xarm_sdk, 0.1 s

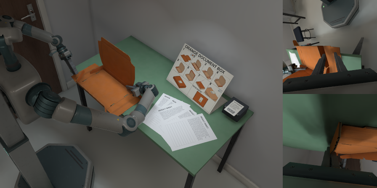R 675 -123 827, -1 87 -49, -100 0 2, 3. L 478 236 846, 3 -60 -80, 2 80 -59, 36. Base. Camera -207 -1146 2223, 48 48 -74, 72 -70 1
right.set_servo_cartesian([675.1, -122.8, 827.4, 177.8, 60.8, -92.1])
right.set_gripper_position(19)
left.set_servo_cartesian([478.4, 235.9, 846.0, -143.5, 2.3, -179.9])
left.set_gripper_position(239)
base.move(0.0, 0.0, 0.0)

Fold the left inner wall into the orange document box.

right.set_servo_cartesian([673.8, -122.0, 810.7, 177.5, 60.2, -92.4])
right.set_gripper_position(2)
left.set_servo_cartesian([476.6, 274.2, 824.0, -135.5, 0.1, -180.5])
base.move(0.1, 0.0, 0.0)
